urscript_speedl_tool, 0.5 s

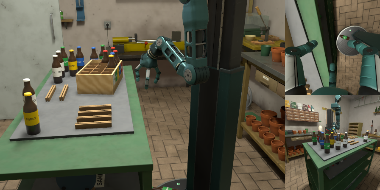R 16 493 1475, -11 99 10, 85 15 -51, 92, tips 0 -55 153, 47 27 153, -47 27 153. Base. Camera 1422, 0 36 93, 100 1 0

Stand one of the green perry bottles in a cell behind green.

speedl(in_tool([-0.001, 0.161, 0.170, -0.19, 0.05, 0.27]), a=5)
rq_move(96)
set_thumb([0.000, 0.000, 0.000])
set_index([0.000, 0.000, 0.000])
set_middle([0.000, 0.000, 0.000])
set_base([0.000, 0.000, 0.000])
